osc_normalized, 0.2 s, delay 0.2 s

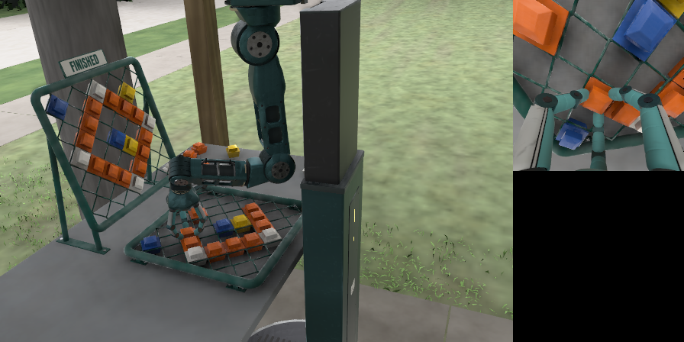R 311 79 41, 0 0 -100, -67 74 0, 36, tips 0 -25 151, 23 13 151, -24 14 151. Base. Camera -402 1082 803, 38 -82 -43, -92 -39 -7

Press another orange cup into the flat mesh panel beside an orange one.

[0.003, -0.013, 0.106, 0.000, 0.000, 0.000, 0.46, 0.000, -0.008, 0.002, 0.002, 0.007, 0.001, -0.008, 0.001, 0.007, 0.000, 0.000, 0.000]
